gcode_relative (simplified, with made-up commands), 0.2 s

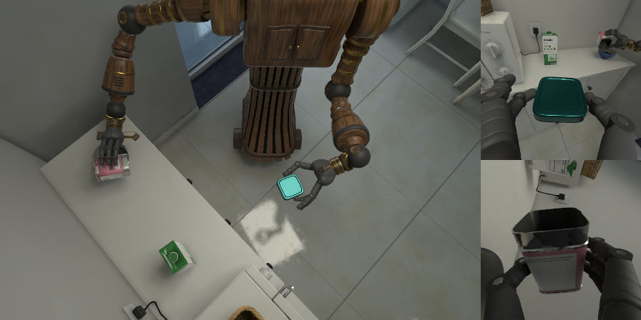R 486 -648 163, 100 7 5, -6 23 97, 68, tips 0 -49 145, 23 36 147, 0 37 147, -23 37 147. L 567 13 215, 35 -87 -35, -93 -37 0, 74, tips 0 46 145, 23 -77 145, 0 -46 146, -23 -77 145. Camera 829 -158 1249, -32 -1 -95, -2 100 0

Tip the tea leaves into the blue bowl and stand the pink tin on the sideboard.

T1 G91 G1 X17.7 Y17.8 Z-4.3 A7.6 B2.1 C2.0 S52.4
T2 G91 G1 X1.4 Y2.5 Z0.1 A0.0 B0.0 C0.1 S59.5
